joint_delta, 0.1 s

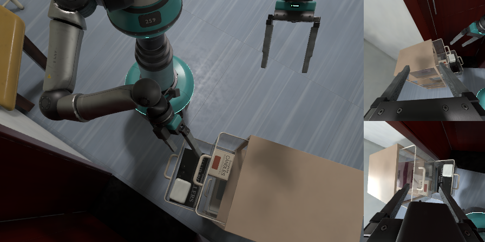R joints 66 31 -62 118 -133 87 -65, 468 -4 888, 56 27 -78, -47 -67 -57, 80. L joints 24 76 25 132 -89 84 1, 372 264 1092, 77 -30 -56, -53 -79 -31, 80. Torso joints 126. Camera 597 -54 1671, -27 8 -96, 28 96 0

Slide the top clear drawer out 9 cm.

done
